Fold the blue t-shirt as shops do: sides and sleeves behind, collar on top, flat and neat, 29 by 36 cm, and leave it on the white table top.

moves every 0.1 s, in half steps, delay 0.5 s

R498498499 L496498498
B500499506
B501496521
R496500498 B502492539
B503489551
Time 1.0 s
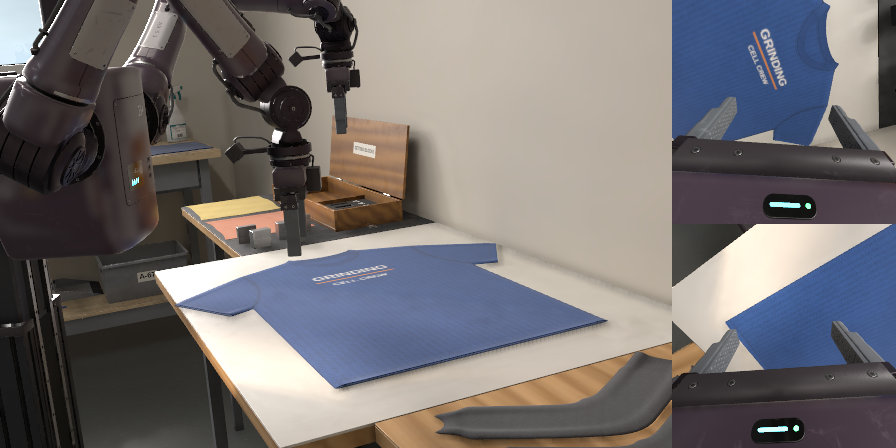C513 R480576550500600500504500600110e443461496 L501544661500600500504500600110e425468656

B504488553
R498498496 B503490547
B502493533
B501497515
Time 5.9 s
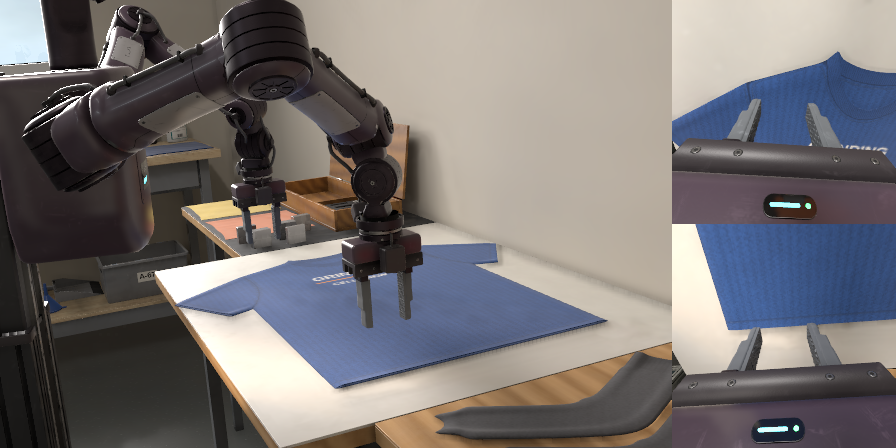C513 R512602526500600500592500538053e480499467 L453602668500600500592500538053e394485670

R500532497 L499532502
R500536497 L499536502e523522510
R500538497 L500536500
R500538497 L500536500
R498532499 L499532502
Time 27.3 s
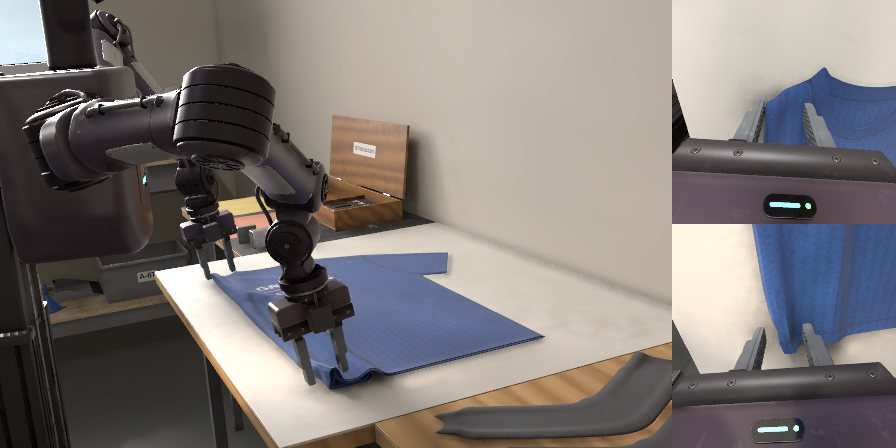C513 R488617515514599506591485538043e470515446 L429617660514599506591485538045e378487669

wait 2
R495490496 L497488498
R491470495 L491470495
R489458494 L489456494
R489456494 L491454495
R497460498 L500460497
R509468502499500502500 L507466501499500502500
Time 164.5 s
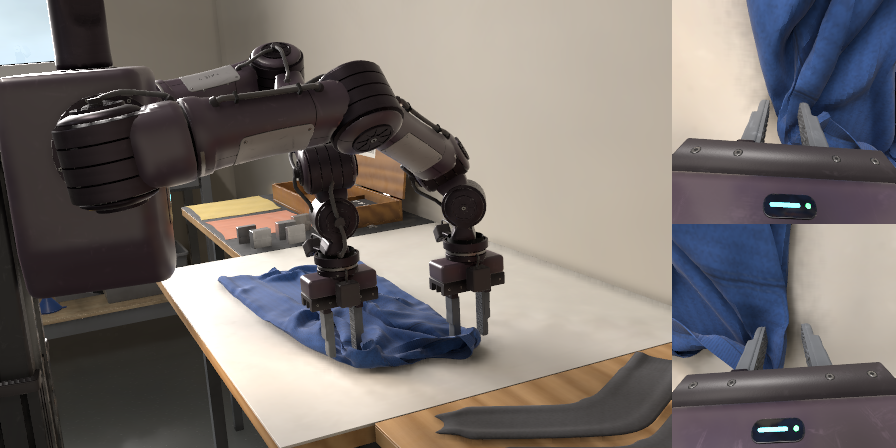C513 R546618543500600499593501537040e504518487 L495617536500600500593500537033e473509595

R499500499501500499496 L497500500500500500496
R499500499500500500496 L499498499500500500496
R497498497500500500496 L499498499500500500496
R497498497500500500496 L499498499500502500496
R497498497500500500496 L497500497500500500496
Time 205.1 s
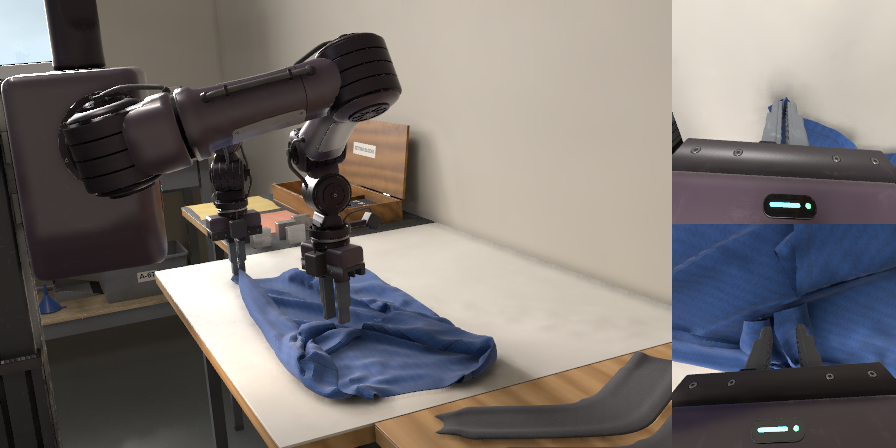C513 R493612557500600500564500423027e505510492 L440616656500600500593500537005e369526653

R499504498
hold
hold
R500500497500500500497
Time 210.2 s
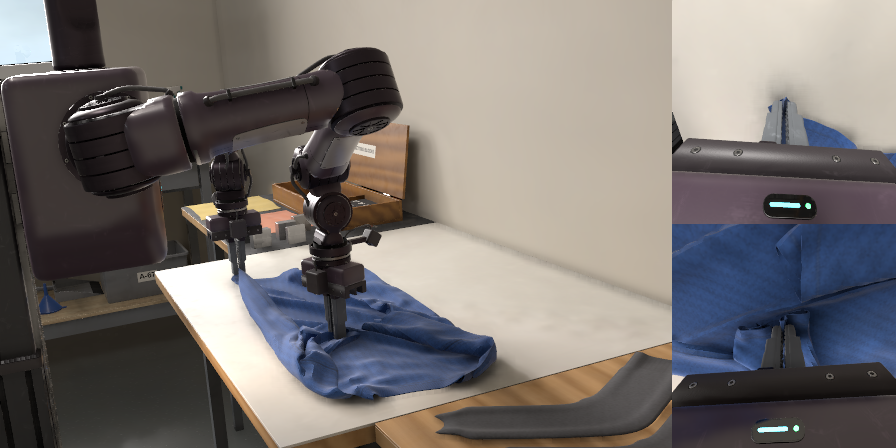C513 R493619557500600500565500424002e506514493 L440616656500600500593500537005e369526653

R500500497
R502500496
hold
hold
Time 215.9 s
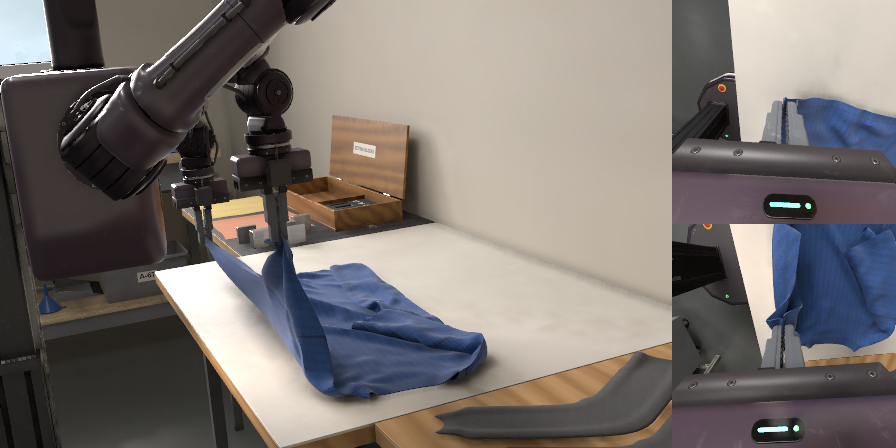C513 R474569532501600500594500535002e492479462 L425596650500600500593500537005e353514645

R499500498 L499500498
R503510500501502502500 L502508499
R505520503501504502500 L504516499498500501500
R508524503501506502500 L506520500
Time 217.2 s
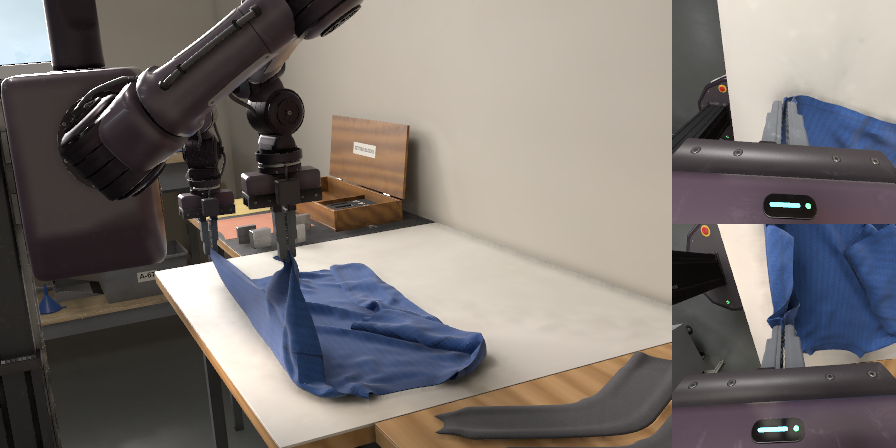C513 R477577534499600501595501530002e495484464 L427603651497600499593503537005e358516648

R521534508501512502500 L511520504498500504500
R522534510503512503500 L511518504498500504500
R523534511504516505500 L511518501498500507500
R525532513502518506500 L511516501497500508500
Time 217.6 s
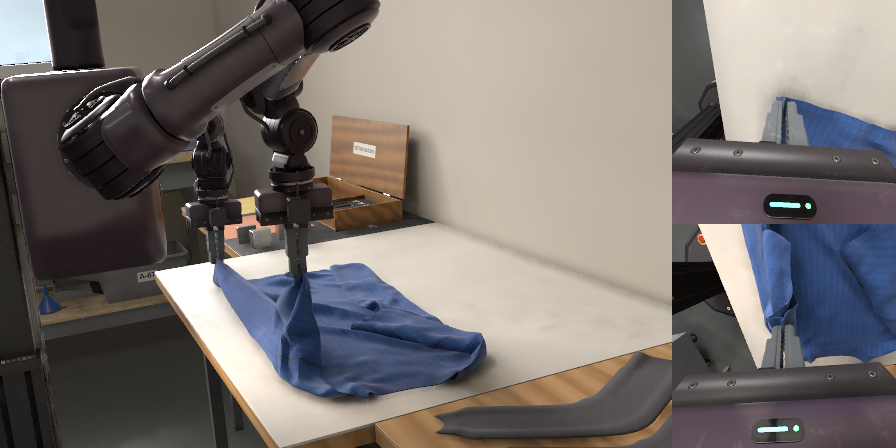C513 R480584536497600502597503524002e498487467 L429609652494600498593506537005e363519651

R523526511501518504500 L511514498495500507500
R519522510501514504500 L510512499497500505500
R518520508503514503500 L508508501498500507500e533510511
R523524511504518505500 L508508501498500507500e539508511
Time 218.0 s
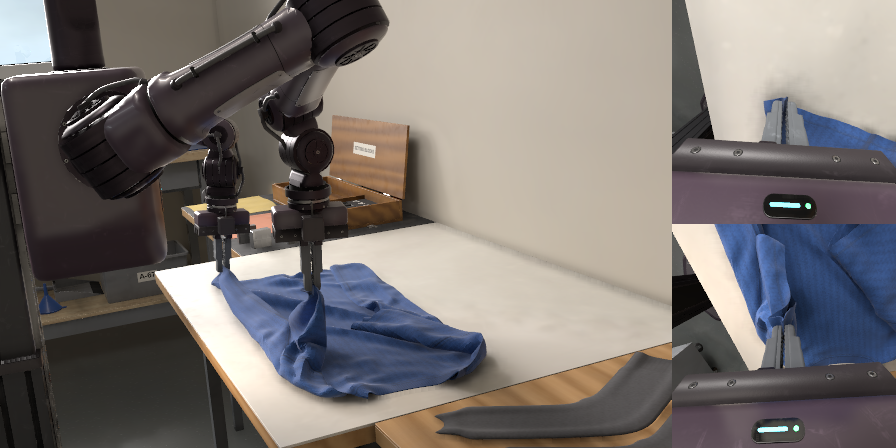C513 R485592539495600503599504515002e501492470 L432614653491599496592510537005e369522653

R529528515504520507500 L511510504498500510500e545502511
R529530515502520509500e505516506 L512510505498500510500e555482511
R527530516502518509500e508530509 L512510505498500510500
R526530514502518509500e509538508 L510514505498500510495
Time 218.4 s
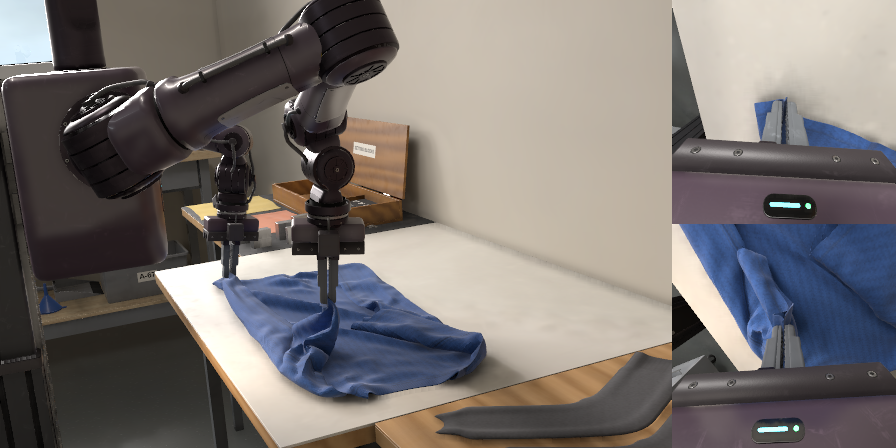C513 R491598542492600505600508503002e503497471 L434618654485599493592516536005e376526655

R527530516502518509500 L510520505498500510500
R526530517504518510500 L505526503495500510500
R523530517504518510500 L508532503497500508500e549498502
R524530519502516509500 L511538504498500507500e548504500
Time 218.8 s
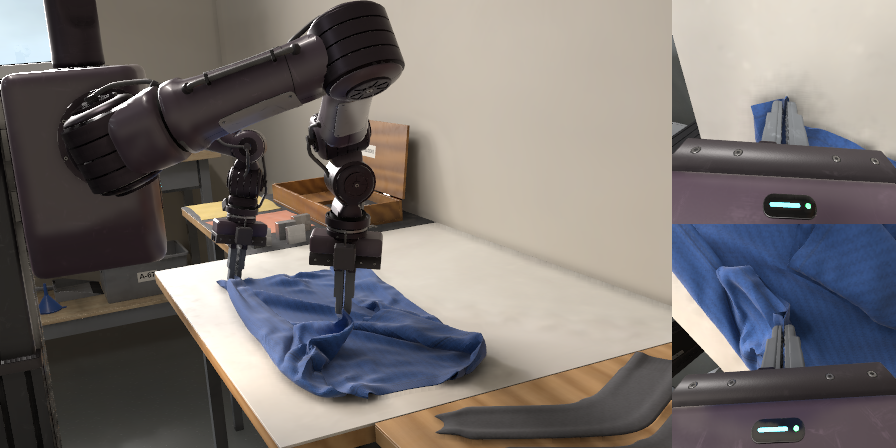C513 R497604545488599508598513489002e505501473 L437620654479597491590523536004e384526657

R524530519501514510500 L514542504498500504500e543508500
R502502506500500500500e504518510 L502504506500500500500e500500500 B500500500
R492486499499494496500e499486493
Le500506500
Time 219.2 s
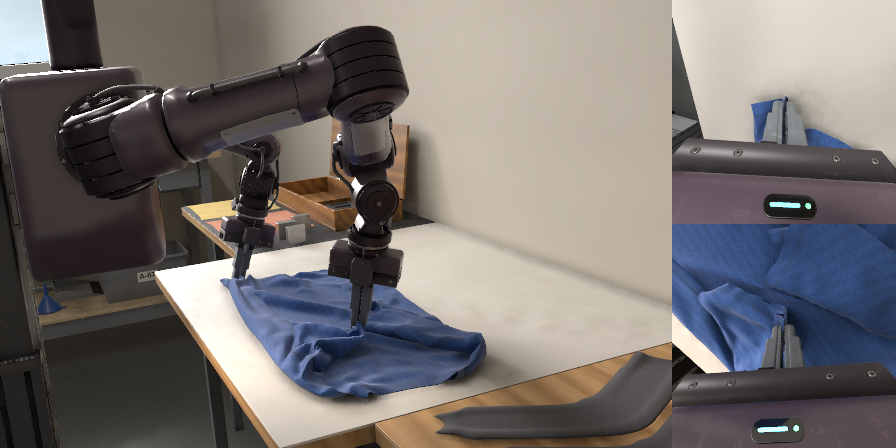C513 R502611548482598512595521476002e507509474 L438620655470595487588532535003e394524658

Le497514500
Le497516500
Le500516500
Le503516500
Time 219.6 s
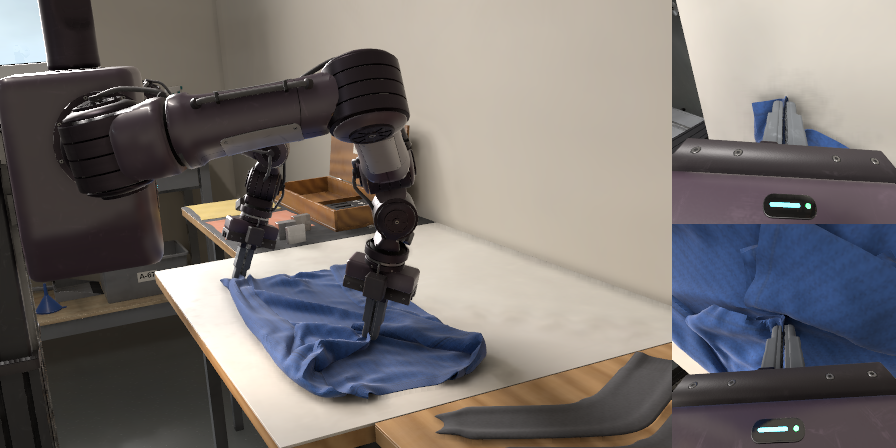C513 R506617550477596515591526468002e507514476 L439620655466593486586537535003e399522658

Le503516500
R496492495499498498500e501502504 L495502497502500499500e493512501
R492484494499496496500e497488500 L493500495503500492500e476506500
R488476489499494496500 L492496494505500488500e463502500
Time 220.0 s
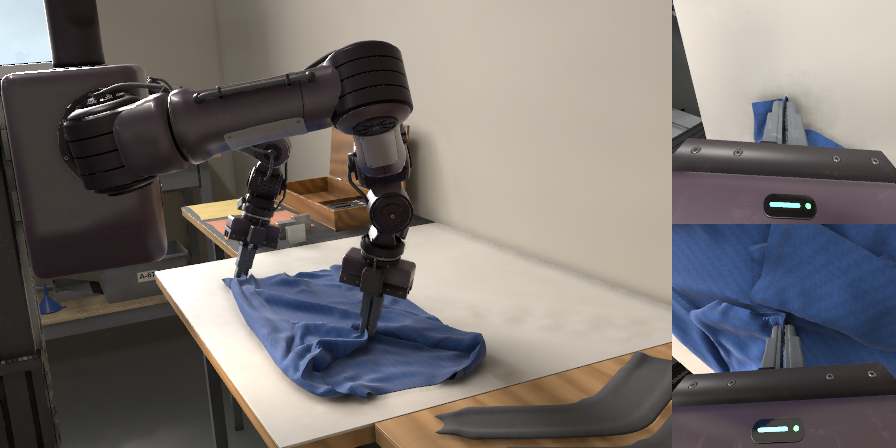C513 R505615550479597514592524470002e507512475 L440620656466593486586536535003e399521658

R487472488498494494500 L492494494505500485500
R485472486498492494500 L495490494507500483500
R485468489498492494500 L496488493508500482500
R484466488496490493500 L496488493508500482500
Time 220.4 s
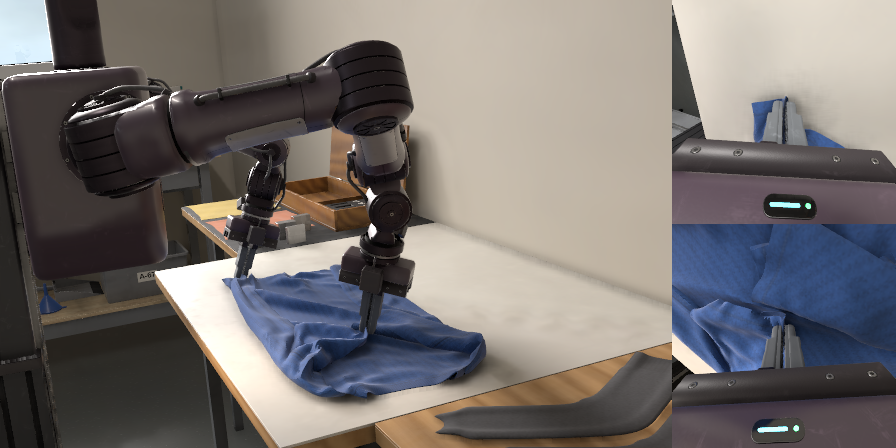C513 R505614550479597513593524471002e507512475 L439620656467593487587536535003e398521658

R480464486498490491500 L495488494507500481500
R478462484499488493500 L493488495507500483500
R476460484498484494500 L492488494505500488500
R476460484499482496500 L493488492503500492500
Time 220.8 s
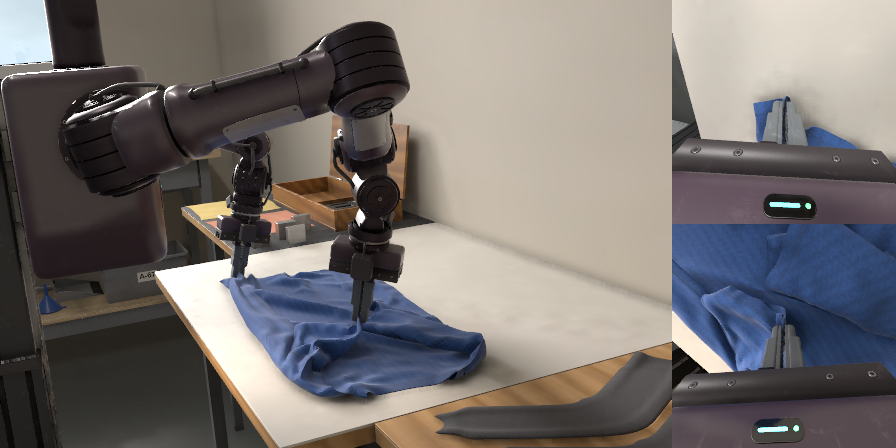C513 R502608548483598511595519476002e506507474 L438618656479597491590523536003e387522657

R474458486499482496500 L492488494503500492500
R471458483499482496500 L492488494503500492500
R470458481499482496500 L491486492503502492500
R469458482499482496500 L486482491
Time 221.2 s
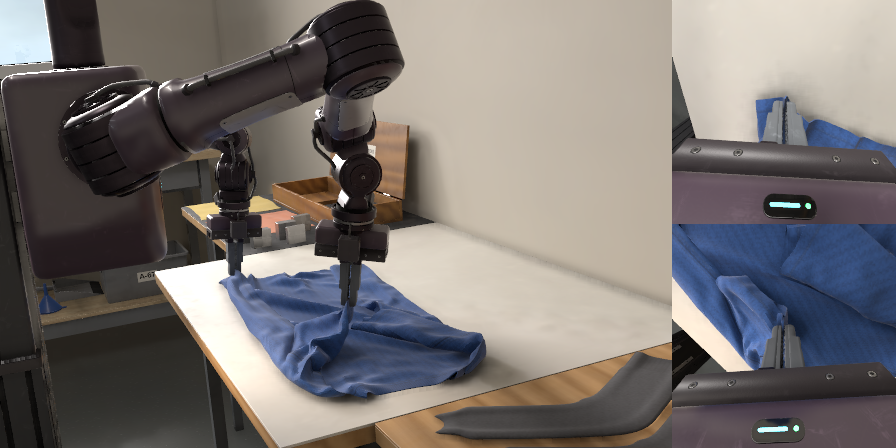C513 R498600546488599508598513484002e505501472 L437616655492600497592509537003e374524655

R470460481499482496500 L482478492
R470462481499482496500 L481474490e481496493
R470462481499484496500 L481472490e482484495
R469464482499484496500e492486494 L479472489e483476493
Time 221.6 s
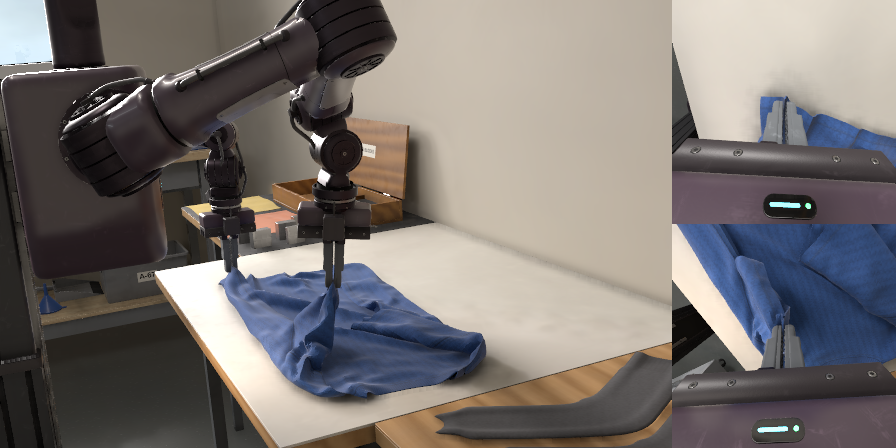C513 R492591543491599506600509498002e502495469 L436614654498600499593502537003e367526652

R471466483497484497500e483474493 L479470489e485472492
R471466483497484497500 L481472490e484472490
R473466484499482496500 L484474490e488476492
R476470484497484497500 L486474491e486480493
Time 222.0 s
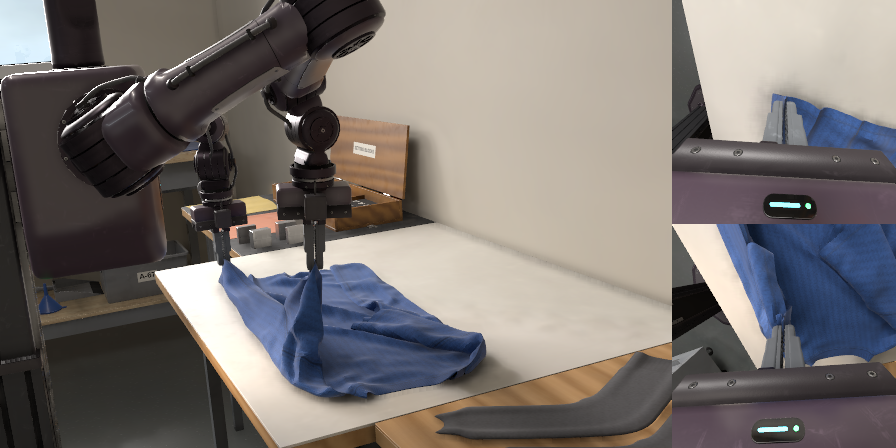C513 R486583539494600504599506510002e499489466 L433609652500600500593500537003e361527650

R477474486497484497500 L486476491e491478492
R479474489497486497500 L488478492e488476492
R481476487497488497500 L486480493e488484492
R486484491499490498500 L490484495e493492495
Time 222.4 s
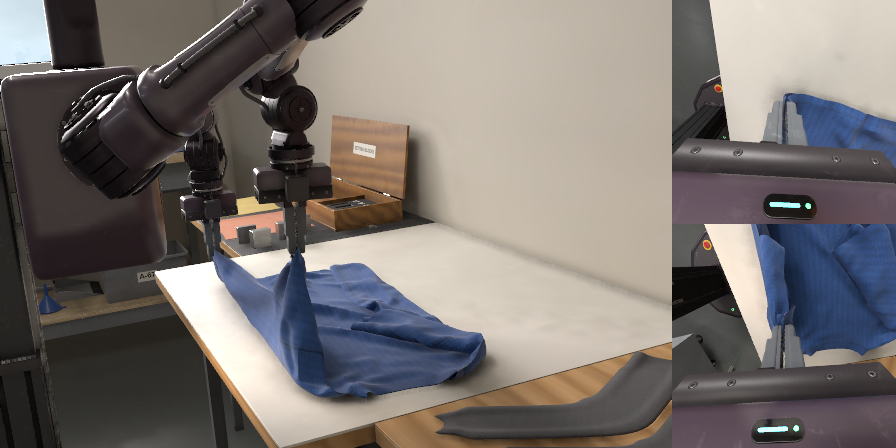C513 R479574536497600502597503523002e496484464 L428603650499600500593501537003e357521648

R493494495 L496492495e500498500
hold
hold
hold
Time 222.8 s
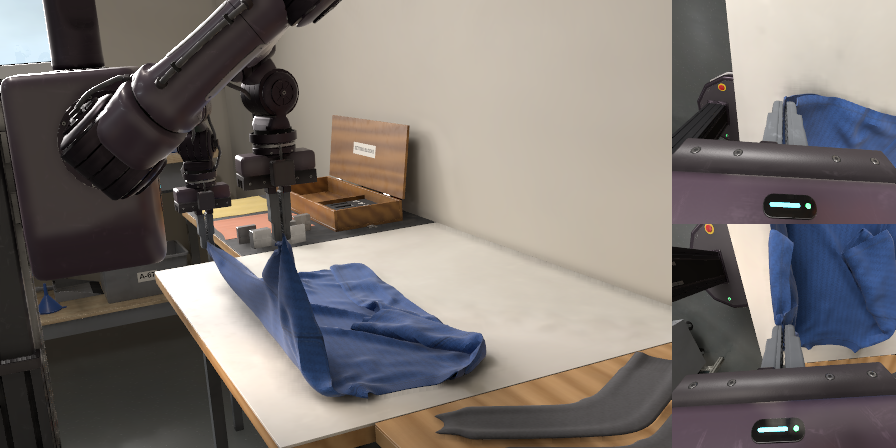C513 R475569534499600500594501533002e492480463 L425599649499600500593501537003e354516646

R497498497502500499500 L499498498502500499500
hold
L497498497
hold
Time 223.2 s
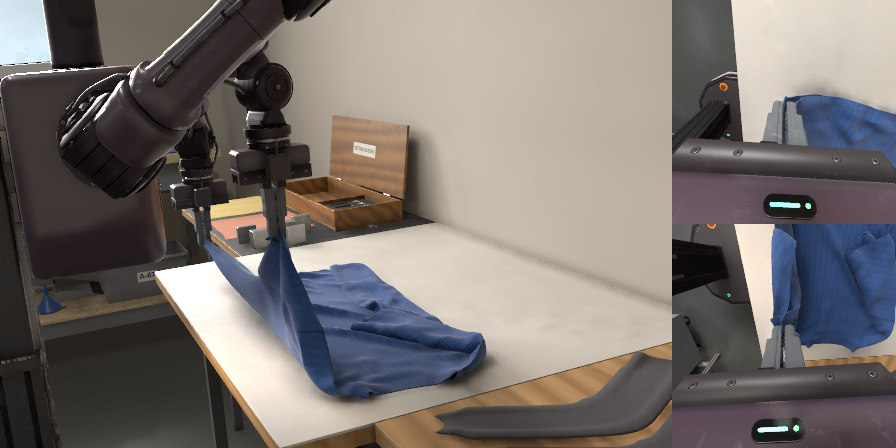C513 R473567533499600500593501537002e492478463 L424597648499600499593501537003e353515645

hold
hold
R507504502500504500500 L506498500
R517510504501508502500 L514500504500500500500e521498511
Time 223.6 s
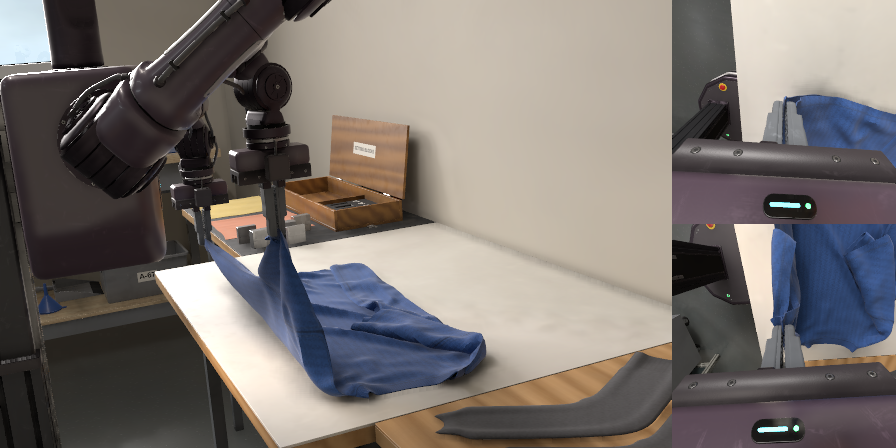C513 R473567533500600500593500537002e491478462 L424597649499600500593501537003e353515645

R522514507501510502500 L518502505498500501500e527498516
R525514507501512502500 L518502505e526498514
R524516509501512502500 L519500507501500502500e529494515
R525516507503514500500 L518502505500500503500e530500516
R526516509503514500500 L520502504e532502515
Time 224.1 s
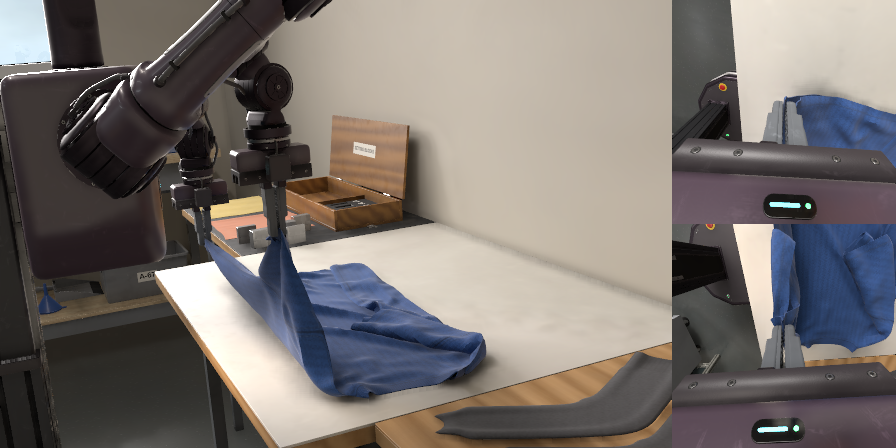C513 R474567533500600500593500536002e492478463 L425597649500600500593501537003e354515645

R526520509503516503500 L518504505500500503500e529500515
R528522510503516503500 L518506508e533500513
R528522510503516503500 L518506505498500504500e534502515
R524520509503514503500 L514506504500500506500e536498514
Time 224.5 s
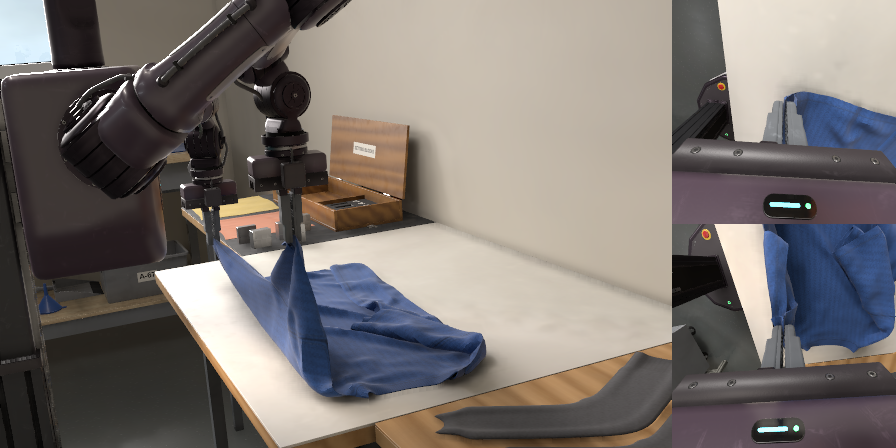C513 R480571536498600501596502528002e494481464 L429597651498600499593502537003e359514648

R521520506501514504500 L510508502500500506500e536498511
R518518505501514504500 L508506501498500504500e529500509
R518518505503512503500 L508506503497498505500e528502510
R519520507503512503500 L508508503497500505500e532498509
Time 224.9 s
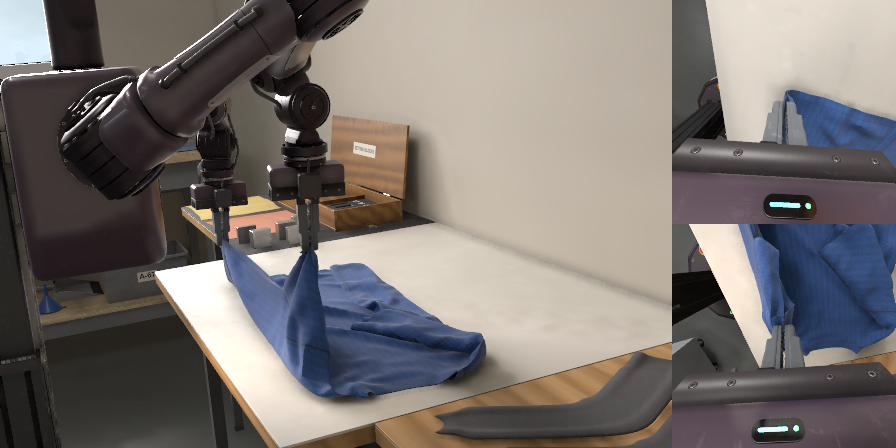C513 R486575538496600503599503516002e496484465 L433599652496600498593505537003e365514651

R521522508501514504500 L508512501497500505500e534494508
R524526509502516506500 L510512502498500507500e546468504
R528530510502518506500 L513512502497500508500
R529532509502520506500 L515512502497500508500
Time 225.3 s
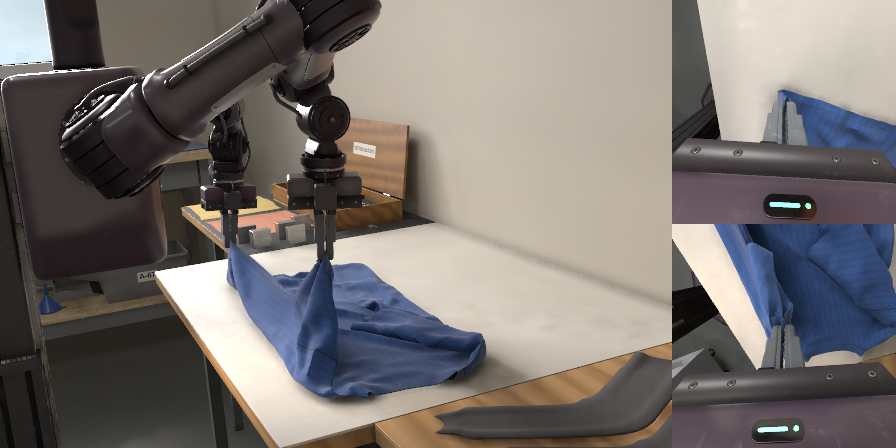C513 R491579540494600504600506506002e498488466 L436600653492600497593509537003e372513654

R528532510504520507500 L515514502497500508500
R528532510504518510500 L513514502497500508500
R528532510504518510500 L511512504497500508500
R525530510504516510500 L512512505497500508500
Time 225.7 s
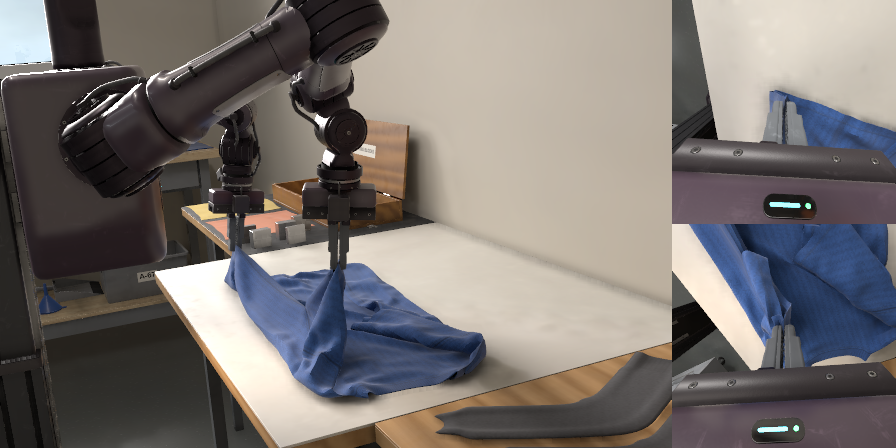C513 R496585543490599506599510495002e501492467 L439603655486599494592515537003e380510655

R525530510502516509500 L511512504497502508500
R524530509502516509500 L510512502497502508500
R522530507504516510500 L510512502497500508500e560494490
R521530508504514510500 L508510501496500511500
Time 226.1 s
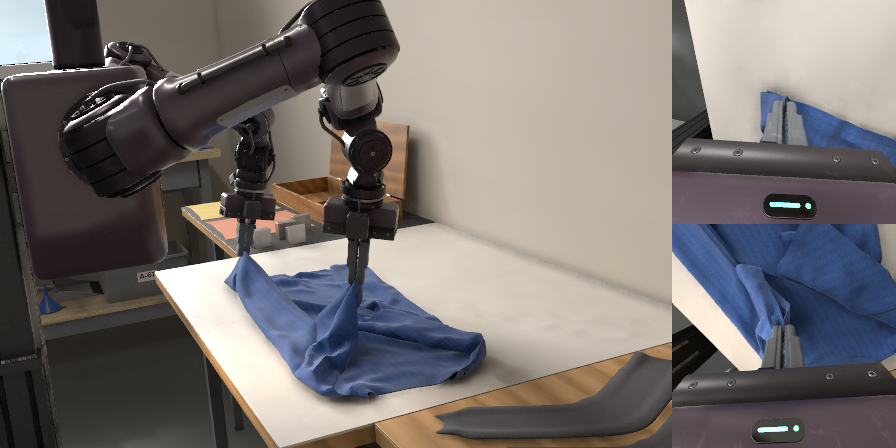C513 R503593545485598510597516481002e503498469 L443607656479597492590523537003e393502655

R521528508502514509500 L508510501496500511500
R519526507501514507500 L508510501495500510500
R517526507501512507500 L504508502495500510500
R514524507502510509500 L504508502496500511500
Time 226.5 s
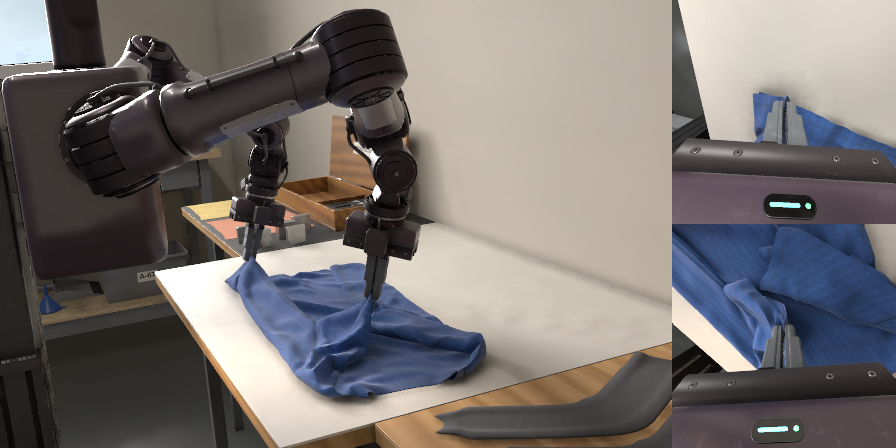C513 R509600548479597514592524469002e505504471 L445610657472595489589530535003e404500654

R512522505502510509500 L506508500496500511500
R514522504501510507500 L504508499497500508500
R511518504501508504500 L504506499498500507500
R504510502
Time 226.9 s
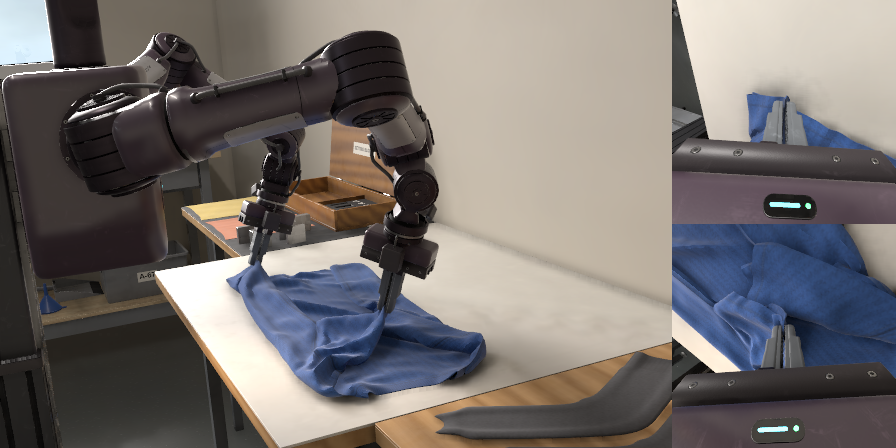C513 R513606550475595517587530461002e507510473 L448613658466593486586537534003e416501651

R500500500501502502500
R497498497 L497498497500500500500
L497498497
hold
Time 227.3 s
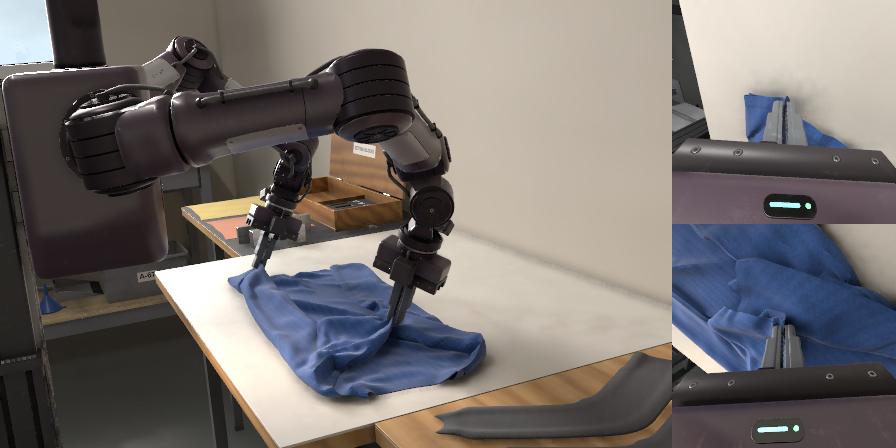C513 R517611552470593520582536455002e508515475 L449615658458589483583545533003e424503649

R500500497
R502502496500502503500 L503500497
R505504493501502504500 L506502495
R508506491501502504500 L509504492
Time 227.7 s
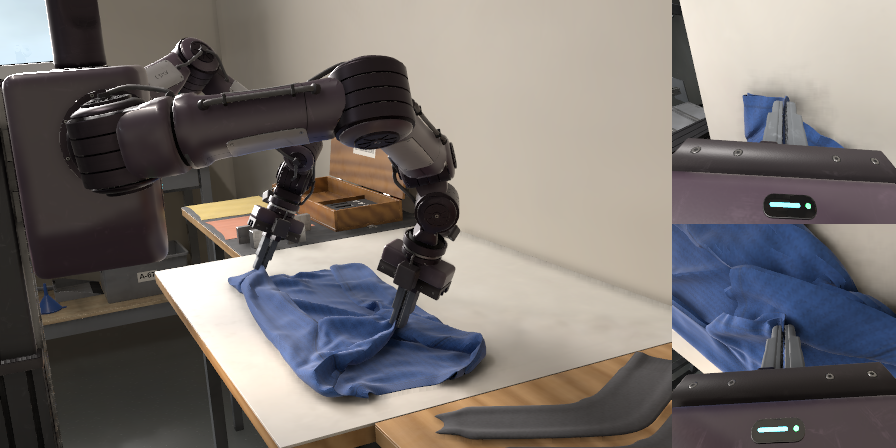C513 R518613552469593522579538452002e508516476 L450616659456588483582547533003e426504648

R509506489502502506500 L512504492500500497500
R509506492502502506500 L510502494e516500491
R508504493503502503500 L506502495e519498488
R502502493501502502500
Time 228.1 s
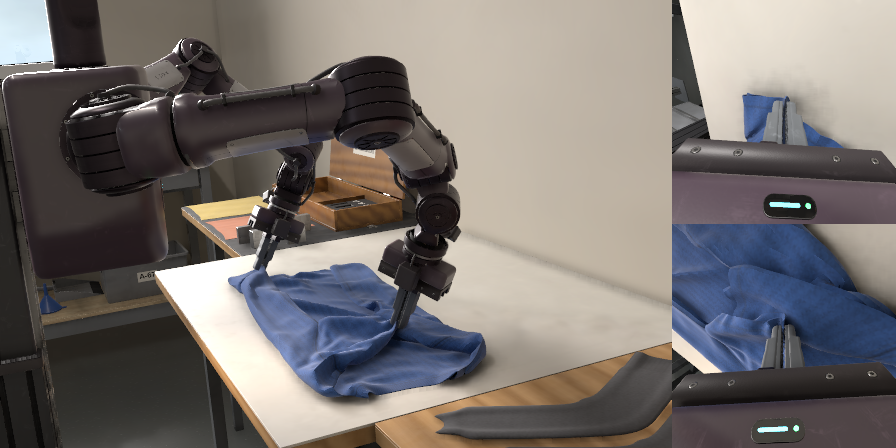C513 R518614552468592522579538452002e508516476 L450616659456588483582547533003e427504648

hold
L497498497
R499498498
hold
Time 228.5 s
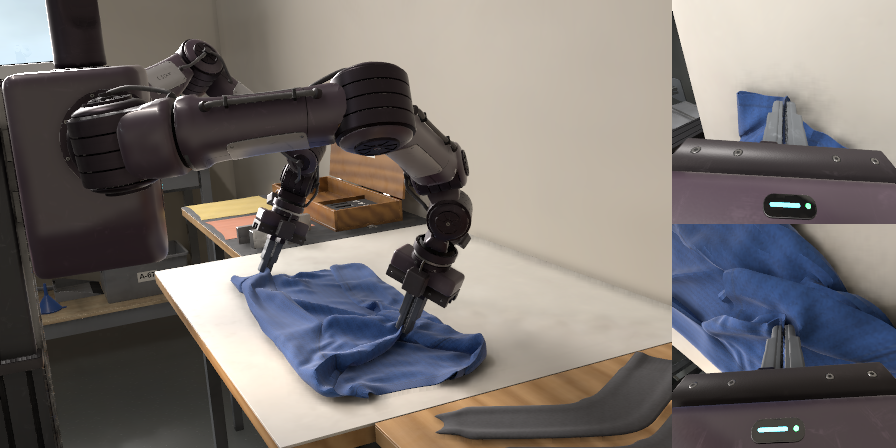C513 R520615551465591523577542452002e508518476 L453617658457589483582546533003e429504647

hold
L499498496
hold
hold
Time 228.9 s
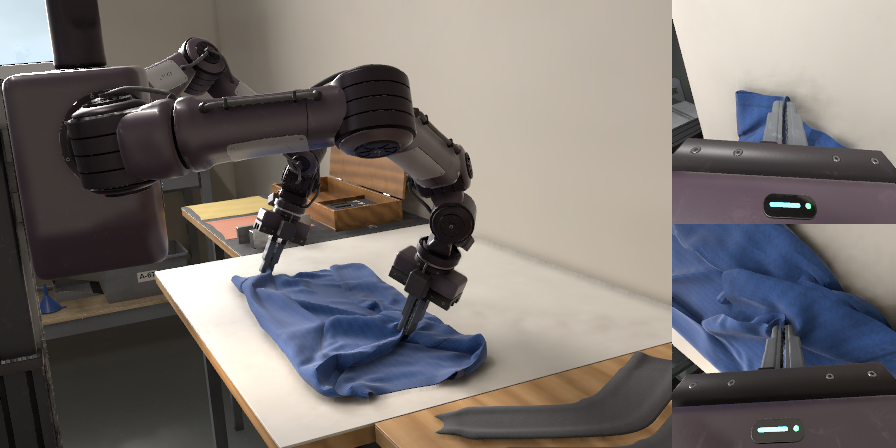C513 R521616550464590524576543451002e508518475 L453618657457589483583546533003e430504646

R497498497500500500525 L497496497500500500528
hold
R499496498 L499494498
hold
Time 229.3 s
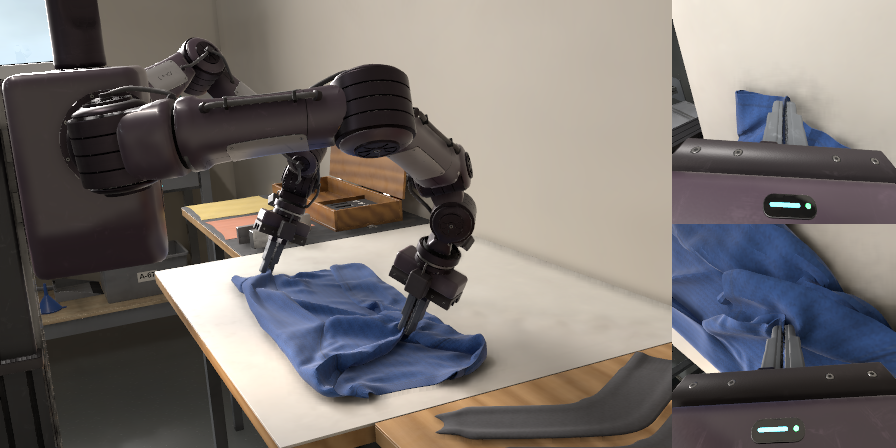C513 R521616550464590524576543451002e508518475 L453618657457589483583546533003e430504646

R500496497 L499494498
R499496496 L497494497
R499492496 L500492497502500499500
R506484492 L504484499502500496500
R514474488 L510474502503500492500
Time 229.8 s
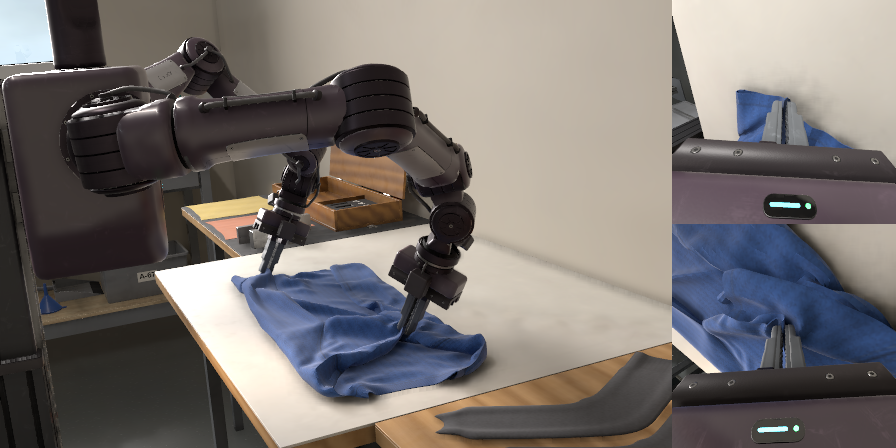C513 R521615550464590524576543451003e508518475 L453617657458589483583546533004e429504646

R515468490 L515468505505500490500
R510464494499498498500 L521464506506500489500
R508464503495496491500 L529462506508500485500
R503466516492496485500 L537462505508500479500
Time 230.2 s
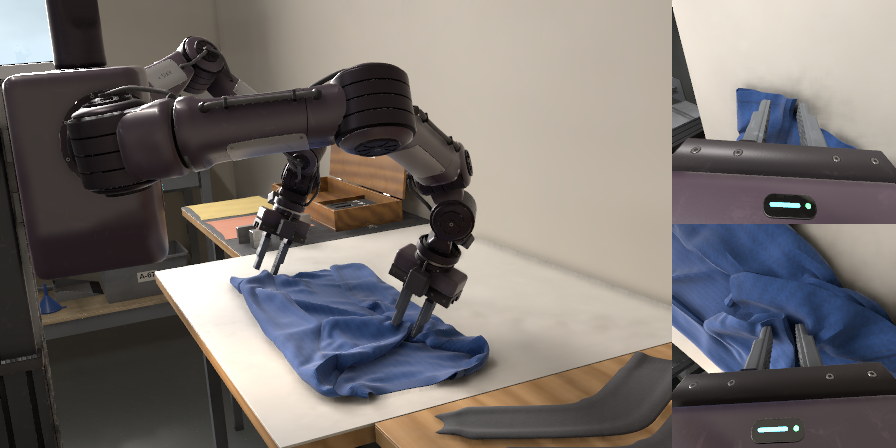C513 R521614550464590524576543451027e508518475 L453616657458589483583546533031e429503647

R495468528491494481500 L546464504509500476500
R490472538490492480500 L554468503509500476500
R489480542490494482500 L558474500509500476500
R489486542490494482500 L557482498510500478500
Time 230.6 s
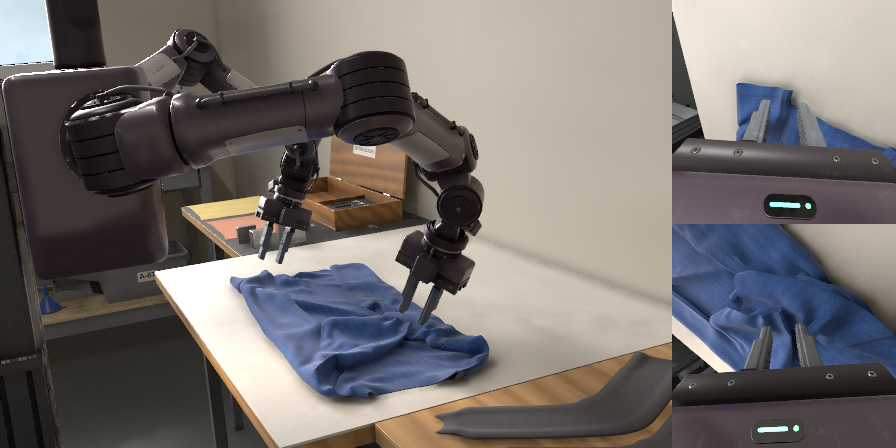C513 R524608549465590524576543451027e508514474 L457610658464592486586538534031e425499647

R489494536490492482500e486480560 L554492498508500482500
R488498532490490482500 L548500497505500488500
R488504529490490482500 L543506497504500489500
R490508528491492484500 L540510497505500490500
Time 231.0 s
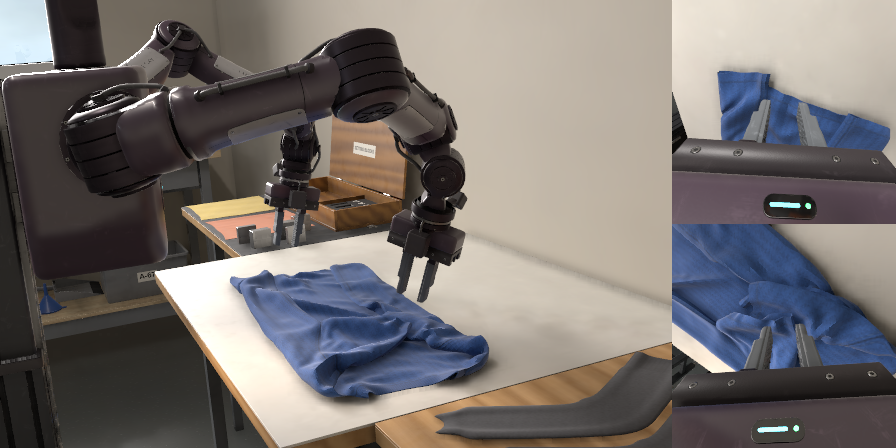C513 R524601555476596516583529453027e506508481 L467603660480598492591521536031e418494648

R490508525492492485500 L534512497503500492500
R492508521494492487500 L529512496502500493500
R494506511 L516506497
L505500496502500499500
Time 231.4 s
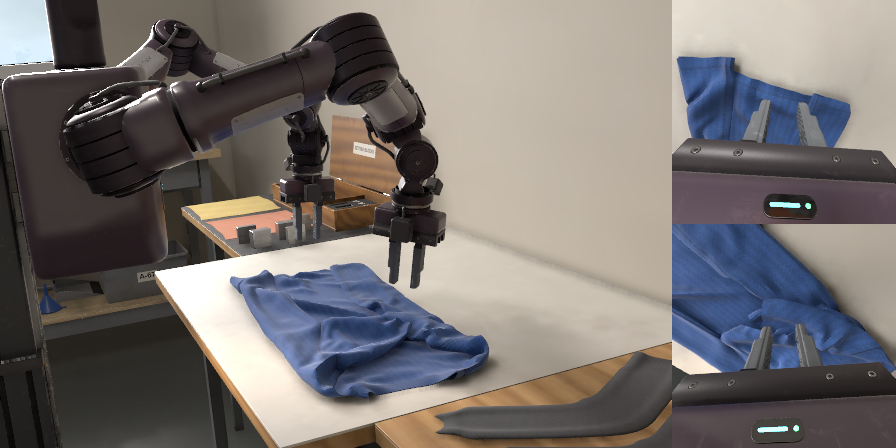C513 R522600564488599507589514456027e504503493 L479601660493600498593507537031e419494648

hold
hold
R499498496500492500500
R499498496500486500500 L497500500500502500500
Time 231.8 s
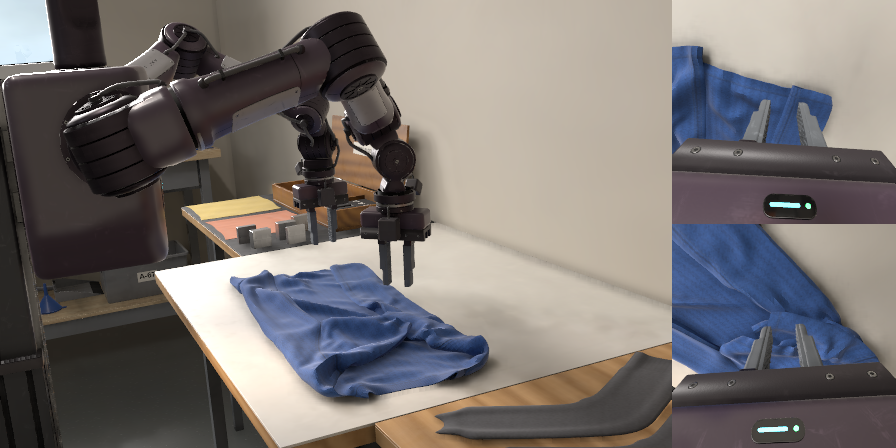C513 R520602570499600500592501462027e501503503 L488604660499600500593501537031e422496647

R499498496500482500500
R500500494500480500500 L497498497500502500500
R500500494500478500500 L500498497500504500500
R500500494500476500500 L500498497
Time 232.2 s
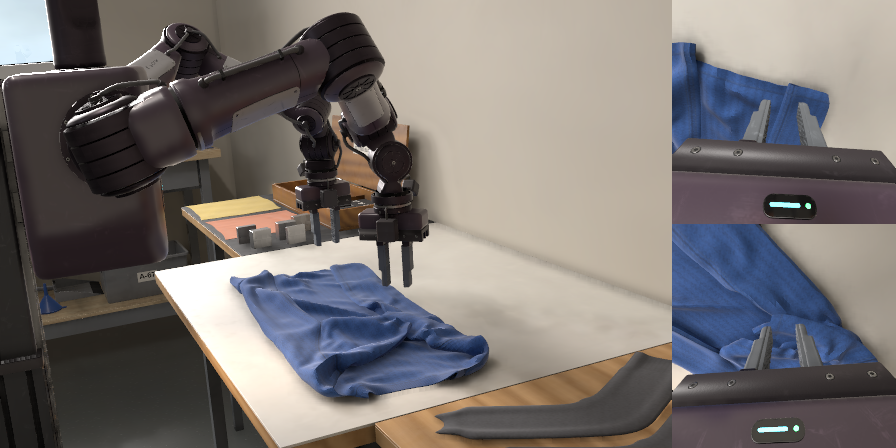C513 R520602570500600500592500462027e500503504 L488604660500600500593500537031e423496647

R500500494500476500500 L500498497500502500500
R500500494502476499500 L500500497502504499500
R500502494502474499500
R500502494500472500500 L499500498500502500500
